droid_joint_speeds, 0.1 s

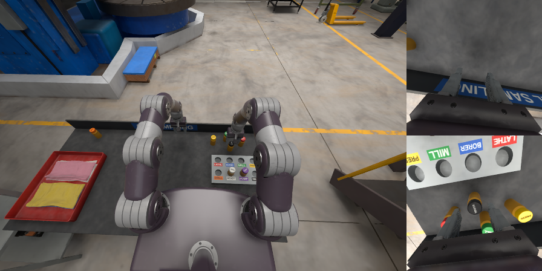R joints -2 48 24 78 0 30 1, 506 -169 110, 0 0 -100, -3 100 0, 62. L joints -1 59 12 68 0 41 2, 562 184 129, 0 0 -100, -3 100 0, 54. Torso joints 810. Base. Camera 16 3 875, 57 3 -82, 5 -100 0

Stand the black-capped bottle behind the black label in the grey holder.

[0.01, 0.24, 0.02, -0.16, 0.00, -0.10, -0.01, 0.34, 0.00, 0.00, 0.00, 0.00, 0.00, 0.00, 0.00, 0.43, 0.000, 0.000, 0.000, 0.00]
